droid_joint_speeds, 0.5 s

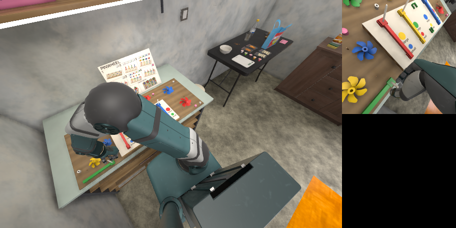R joints -57 30 115 42 135, 291 376 68, -17 51 -85, 12 -84 -53, 10, tips 15 29 125, 15 65 125, 6 44 74. Torso joints 613. Base. Camera 1 138 752, 48 -27 -84, -49 -87 0

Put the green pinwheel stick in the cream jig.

[0.00, 0.00, 0.00, 0.00, 0.00, 1.00, 0.000, 0.022, 0.000, 0.002, -0.019, 0.000, 0.000, 0.000, 0.000, 0.000, 0.000, 0.000, 0.000]
